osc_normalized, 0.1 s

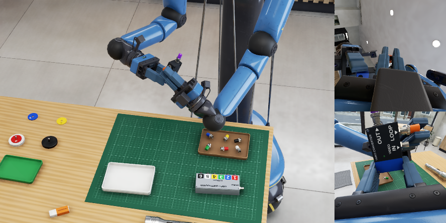R 481 -124 225, 35 93 -10, 90 -30 32, 47. L 527 -109 288, -10 -76 64, -6 64 76, 10. Camera 1842 379 1413, -69 -26 -68, -32 95 -3

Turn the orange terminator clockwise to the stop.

[0.000, 0.000, 0.000, 0.000, 0.000, 0.000, 0.21, 0.000, 0.000, 0.000, 0.000, 0.000, 0.000, 0.49]
